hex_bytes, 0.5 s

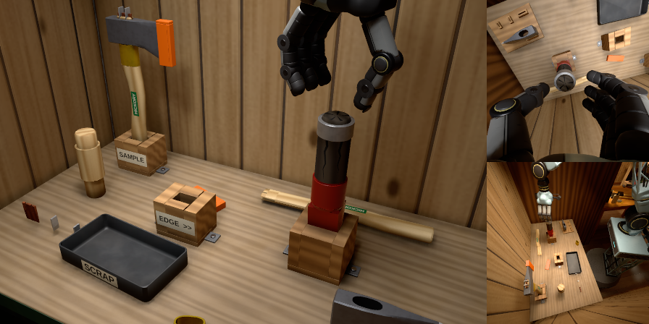R 129 225 616, -4 100 4, -69 -5 72, 65, tips 0 -47 175, 30 42 178, 0 42 178, -30 42 178. Camera 548, 0 49 87, 100 0 0

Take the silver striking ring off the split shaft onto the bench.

7D379283F80080080086D8007B781180084780E80084780E80084780E
